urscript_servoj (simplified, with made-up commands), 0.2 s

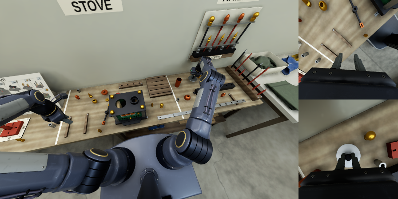R joints 32 68 -4 30 -11 57 -12, 637 -571 59, 24 -9 -97, -33 -94 0, 19. L joints 55 9 29 112 -28 54 -63, 341 410 201, 1 0 -100, -78 -63 -1, 36. Torso joints 478. Base. Camera 41 -15 758, 52 -11 -85, -20 -98 0
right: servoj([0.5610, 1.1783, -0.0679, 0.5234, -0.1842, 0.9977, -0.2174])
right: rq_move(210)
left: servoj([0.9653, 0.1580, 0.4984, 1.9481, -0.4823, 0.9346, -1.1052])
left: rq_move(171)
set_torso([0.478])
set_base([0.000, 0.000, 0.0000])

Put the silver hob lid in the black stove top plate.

right: servoj([0.5294, 1.0676, -0.0710, 0.5981, -0.1861, 1.0326, -0.2099])
right: rq_move(255)
left: servoj([0.9658, 0.1584, 0.4981, 1.9486, -0.4824, 0.9335, -1.1056])
